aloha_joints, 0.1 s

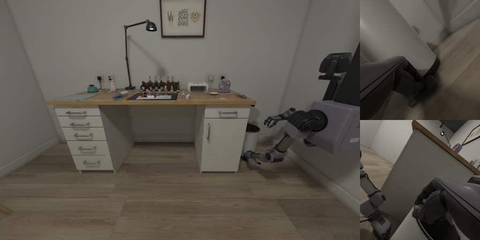R joints 31 -3 98 66 -101 -47, 539 -36 430, -1 50 -86, 14 86 50, 23, tips 15 27 125, 21 54 125, 5 77 126, -11 55 121, -25 30 77. L joints 15 -3 47 102 -19 -118, 551 97 27, 49 -16 -86, -78 37 -51, 0, tips 14 -49 121, 21 -53 126, 5 -51 125, -11 -51 122, -29 -52 109. Torso joints 34. Base. Camera -572 991 982, 92 -10 -37, -11 -99 0
[0.253, -0.048, 0.812, 1.779, -0.334, -2.051, 0.00, 0.014, -0.049, 0.121, 0.021, -0.053, 0.126, 0.005, -0.051, 0.125, -0.011, -0.051, 0.122, -0.029, -0.052, 0.109, 0.549, -0.060, 1.704, 1.146, -1.767, -0.828, 0.24, 0.015, 0.027, 0.125, 0.021, 0.054, 0.125, 0.005, 0.077, 0.126, -0.011, 0.055, 0.121, -0.025, 0.030, 0.077, 0.034, 0.000, 0.000, 0.000]

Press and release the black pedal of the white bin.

[0.251, -0.048, 0.804, 1.774, -0.335, -2.047, 0.00, 0.020, -0.075, 0.106, 0.019, -0.030, 0.114, 0.005, -0.040, 0.120, -0.012, -0.051, 0.122, -0.029, -0.052, 0.109, 0.668, -0.126, 1.490, 1.061, -1.713, -0.913, 0.21, 0.015, 0.029, 0.125, 0.021, 0.054, 0.126, 0.005, 0.074, 0.125, -0.012, 0.055, 0.122, -0.025, 0.030, 0.077, 0.034, 0.000, 0.000, 0.000]
